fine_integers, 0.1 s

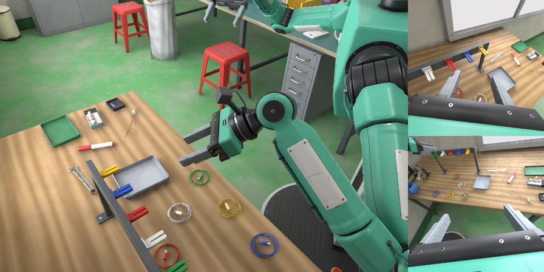R 556 -70 403, 14 79 -59, 97 -22 -6, 110. L 440 518 337, 81 25 -53, 28 -96 -3, 62. Camera 239 944 785, 27 -70 -66, -94 -35 -1
55575,-6992,40325,-18711,-14465,-8833,11000,43979,51773,33746,-25983,-3498,-14243,6199

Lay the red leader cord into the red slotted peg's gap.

55600,-6937,40240,-18706,-14462,-8843,11000,44860,52694,30135,-25056,-5632,-13536,6199
